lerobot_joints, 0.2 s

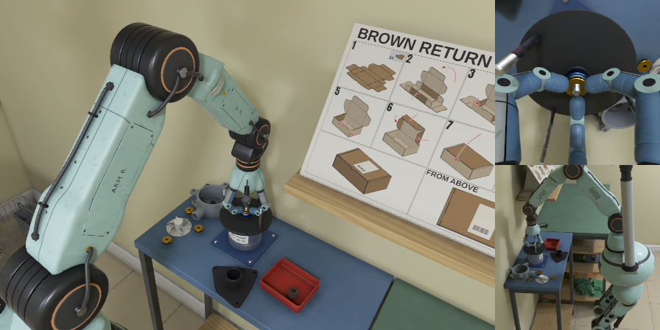R joints 1 28 104 0 41 -95, 479 -6 116, 0 0 -100, -7 100 0, 20, tips 0 -19 132, 15 9 132, -15 8 132. Torso joints 292. Base. Camera -158 -442 834, 66 46 -59, 59 -81 4
{"j1.pos": 0.7, "j2.pos": 28.2, "j3.pos": 104.2, "j4.pos": 0.1, "j5.pos": 41.1, "j6.pos": -95.0, "grip.pos": 14, "thumb_x.pos": 0.0, "thumb_y.pos": -19.3, "thumb_z.pos": 132.4, "index_x.pos": 15.2, "index_y.pos": 8.6, "index_z.pos": 132.1, "middle_x.pos": -14.8, "middle_y.pos": 8.3, "middle_z.pos": 132.1, "t1.pos": 291.5, "forward.pos": 0.0, "left.pos": 0.0, "turn_left.pos": 0.0}

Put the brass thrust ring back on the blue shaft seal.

{"j1.pos": 0.7, "j2.pos": 28.3, "j3.pos": 104.1, "j4.pos": 0.1, "j5.pos": 41.1, "j6.pos": -95.0, "grip.pos": 18, "thumb_x.pos": 0.0, "thumb_y.pos": -23.4, "thumb_z.pos": 132.4, "index_x.pos": 18.2, "index_y.pos": 10.6, "index_z.pos": 132.2, "middle_x.pos": -17.9, "middle_y.pos": 10.4, "middle_z.pos": 132.0, "t1.pos": 291.4, "forward.pos": 0.0, "left.pos": 0.0, "turn_left.pos": 0.0}
